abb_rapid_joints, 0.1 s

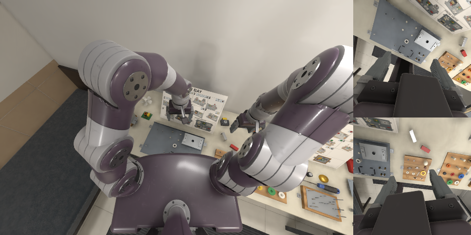R joints 32 2 21 130 0 27 -32, 290 -321 307, -1 0 -100, -1 -100 0, 78. L joints -37 19 6 118 -1 37 38, 351 -18 325, 0 0 -100, 0 -100 0, 94. Torso joints 903. Base. Camera 30 -1 904, 49 0 -87, -1 -100 0
T_ROB_R: MoveAbsJ [31.8,1.7,21.1,130.5,0.5,26.5,-31.9], vmax, fine, tool0;
T_ROB_R: g_MoveTo 78.0;
T_ROB_L: MoveAbsJ [-37.1,19.2,5.9,117.8,-0.7,36.6,37.7], vmax, fine, tool0;
T_ROB_L: g_MoveTo 94.0;
Set_torso [903.3];
Set_base [0.0,0.0,0.0];

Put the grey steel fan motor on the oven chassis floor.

T_ROB_R: MoveAbsJ [30.5,10.0,24.0,124.5,1.2,20.9,-30.7], vmax, fine, tool0;
T_ROB_L: MoveAbsJ [-37.2,19.0,5.9,118.0,-0.7,36.6,37.8], vmax, fine, tool0;
